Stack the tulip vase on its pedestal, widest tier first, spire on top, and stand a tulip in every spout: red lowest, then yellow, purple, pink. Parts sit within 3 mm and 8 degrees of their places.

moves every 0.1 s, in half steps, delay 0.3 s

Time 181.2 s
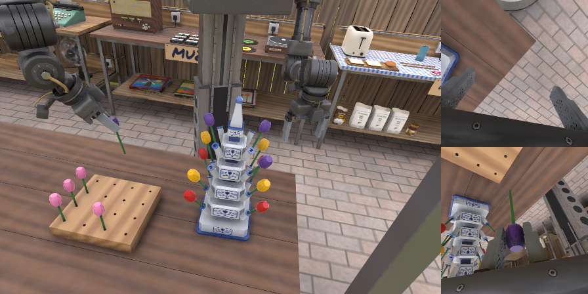C537 R438602404544582536443495582026e388509429 L572622435500600500596500528110e577592509

R601460439516526488500
R597456438515526490500
R593450438515526490500
R591450439513526492500
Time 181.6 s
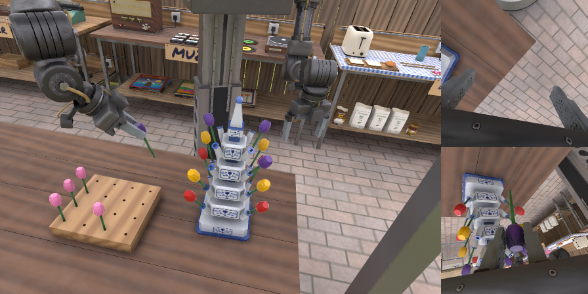C537 R458598393556574537456488589026e400513420 L572622435500600500596500528110e577592509

R590466447513524494500
R584486461511520495500
R563510480506514497500
R537526497
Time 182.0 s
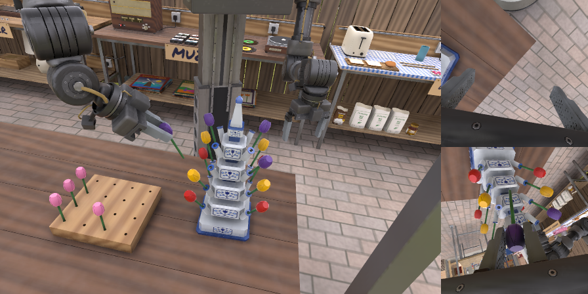C537 R477588380567566533472481594026e410515413 L572622435500600500596500528110e577592509

R515524506
R505514505500500500500
hold
hold
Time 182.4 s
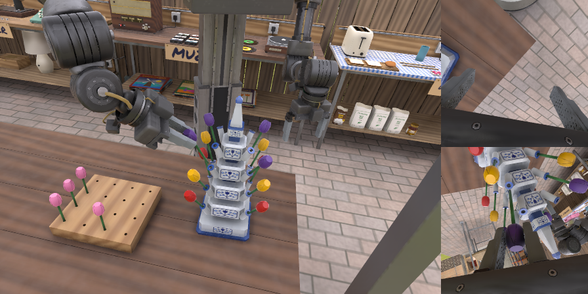C537 R490589375572563530481476595026e418519411 L572623435500600500596500528110e577592509

hold
R500500502
hold
hold
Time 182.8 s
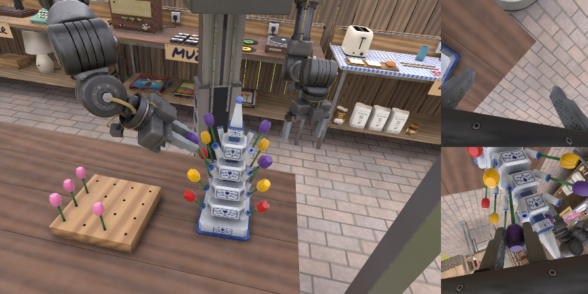C537 R491591376572563530481476595026e418520411 L572622435500600500596500528110e577592509

R500500500
R502504502
R503508504
R503510504
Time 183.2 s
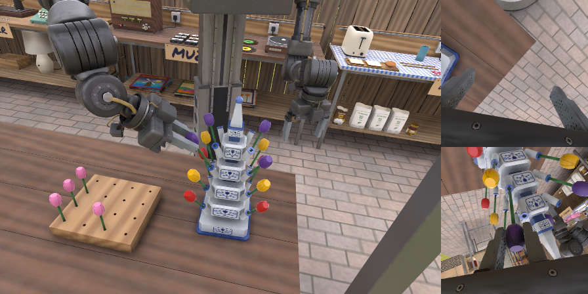C537 R490591376572563530481476595026e418520411 L572622435500600500596500528110e577592509

R503510504
R503510504
R505510505
hold
